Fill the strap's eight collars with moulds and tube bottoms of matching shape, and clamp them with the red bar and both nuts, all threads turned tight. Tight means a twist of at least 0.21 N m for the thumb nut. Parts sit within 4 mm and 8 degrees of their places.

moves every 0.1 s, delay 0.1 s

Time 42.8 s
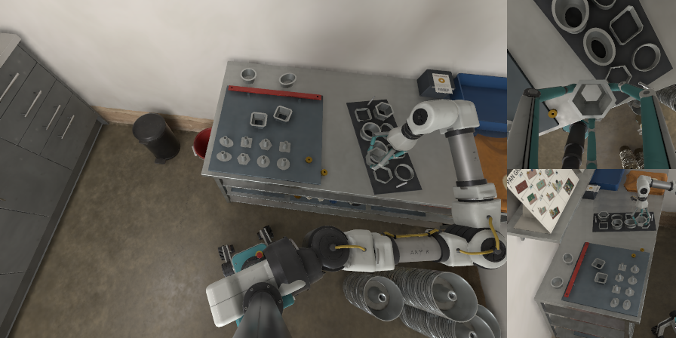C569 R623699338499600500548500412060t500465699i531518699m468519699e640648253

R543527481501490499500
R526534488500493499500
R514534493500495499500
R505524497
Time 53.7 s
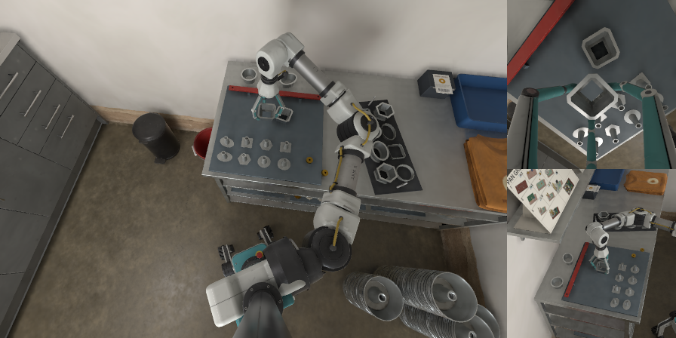C569 R515699393500600500515500401065t500463699i534520699m465520699e581650341

R575496480499497500500
R576497480
R576498479499497499500
R576499479500497499500
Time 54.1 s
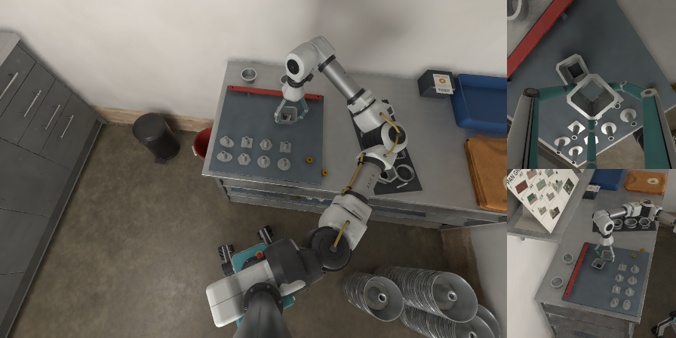C569 R537698387499600500518500402065t500463699i534520699m465520700e599649331

R576499480500497499500
R576498480500497500500i487495498m515493497
R576498480500497500500
R576498480500497500500
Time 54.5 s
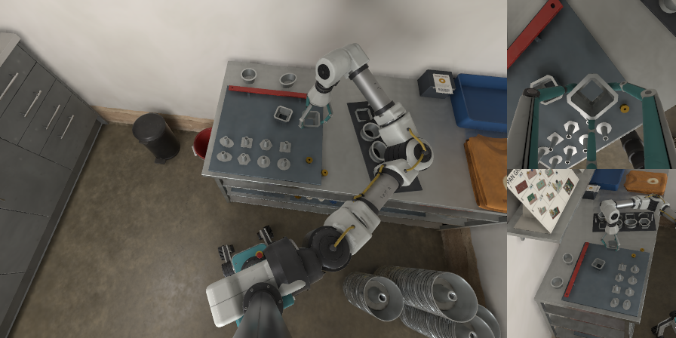C569 R561698382500600500522500402065t500463699i534520699m465520700e615650318

R576499480500497499500
R576498480500497499500
R576498480499497499500
R576498480500497499500
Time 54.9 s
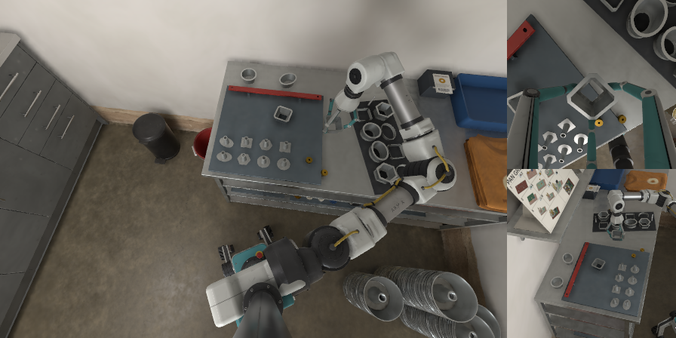C569 R584698376500600500525500403065t500463699i534520699m466521700e626650303

R576498480500497499500
R576498480500497500500
R576498480500497500500
R576499480500497500500
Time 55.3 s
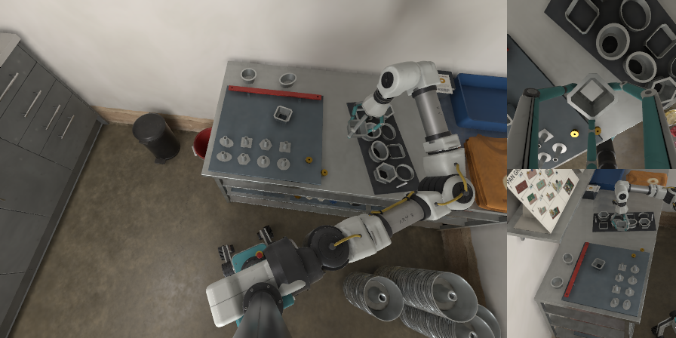C569 R608698371500600500528500404065t500463699i534520699m466521700e633649289

R576499479500497499500
R576498479500497499500e508500474
R575498479500497499500e506501479
R575501480500497499500
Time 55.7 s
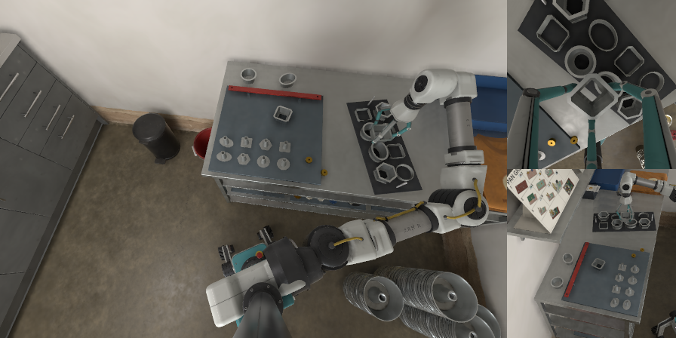C569 R632698365500600500531500405065t500463699i534520699m466521700e637648279

R572506481500497499500
R561517483
R547528486500498499500
R529535491
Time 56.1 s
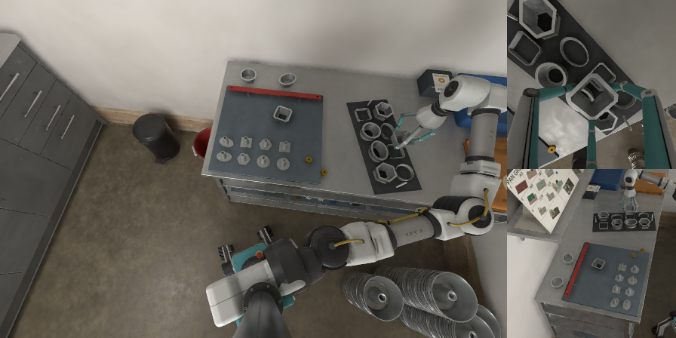C569 R653701360500600499534500406065t500463699i534520699m466521700e638648274

R516534495
R506524497501499500500
hold
hold
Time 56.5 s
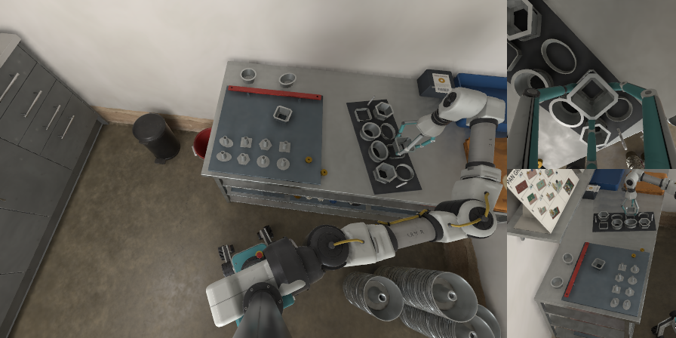C569 R659711358500600499535499406065t500463699i534520699m466521700e638648271

Rt500506499i486496498m515494497
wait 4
R499498499
hold
hold
R499505501497500499500
R498512502495500499500
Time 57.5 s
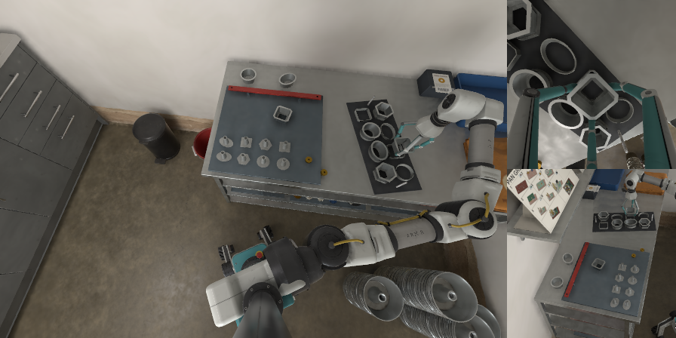C569 R659712358500600500535500406065t500463699i534521699m466521700e638648271

R498517502494499499500
R498517501
R499515499e498506508
R499514498t500504499i489497498m511495497
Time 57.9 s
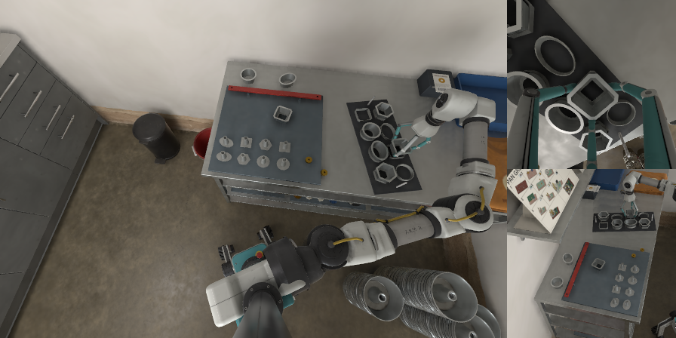C569 R659717359501600495536495407065t500463699i534521699m466521700e638648274

Rt500501500i496499500m504498500
Rt500499500i501500500m499500500
Rt500499500i501501500m499501500
R499499498t500498500i502501500m499501500
